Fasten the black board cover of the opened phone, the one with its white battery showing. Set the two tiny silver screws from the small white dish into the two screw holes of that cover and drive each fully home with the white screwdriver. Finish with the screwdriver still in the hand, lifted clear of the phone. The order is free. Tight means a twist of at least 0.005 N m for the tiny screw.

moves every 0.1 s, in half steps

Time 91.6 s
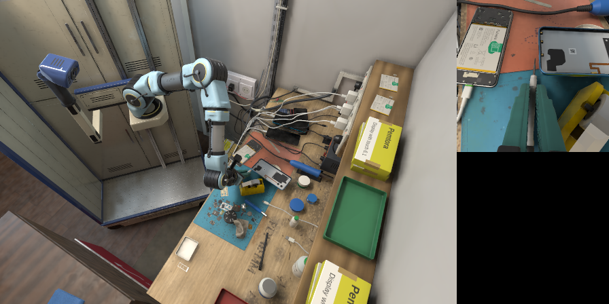C555 R514736381550571550571500430008e479633418

R463456478504506501500
R465446485510514506500
R473440494518524513500
R486444506525536520500
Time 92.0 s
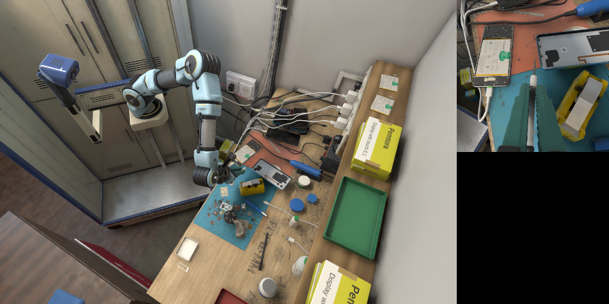C555 R508723378552569550559512421008e474626417

R501452517531546525500e492470527
R514468523537554528500e500480533
R523484526538560529500
R527492527540562530500
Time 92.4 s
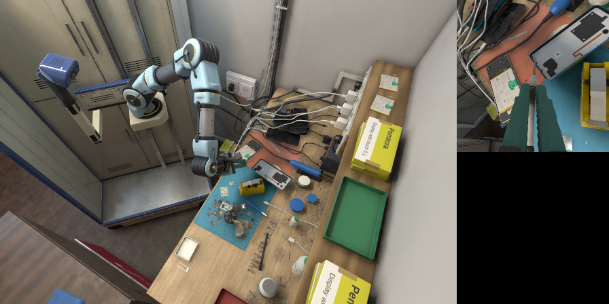C555 R512717383558567546517546413008e473620424

R526494525540560530500
R526494525540560530500
R527492527541562532500
R526494528541562532500
